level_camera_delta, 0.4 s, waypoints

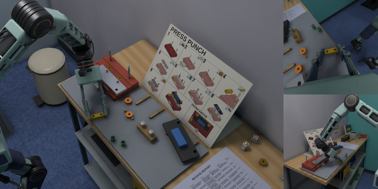R -183 1076 816, 20 71 -68, -96 1 -28, 51. Base. Camera 1117, 0 76 64, 100 0 0

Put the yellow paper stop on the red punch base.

R498482512500515500495 B500500500
